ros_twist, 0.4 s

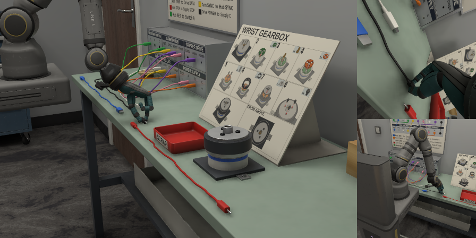R 357 -229 812, 4 -37 -93, 100 0 4, 1, tips 11 27 104, 14 45 105, 6 37 59. Base. Camera -45 -1522 1224, 35 89 -30, 93 -38 -4

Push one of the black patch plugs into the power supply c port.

twist: {linear: {x: -0.002, y: -0.002, z: 0.066}, angular: {x: 0.00, y: 0.00, z: 0.00}}
gripper: {position: 0.000}
thumb: {thumb_x: -0.001, thumb_y: -0.031, thumb_z: 0.019}
index: {index_x: -0.004, index_y: 0.027, index_z: 0.020}
middle: {middle_x: 0.000, middle_y: 0.000, middle_z: -0.008}
cmd_vel: {linear: {x: 0.000, y: 0.000}, angular: {z: 0.000}}
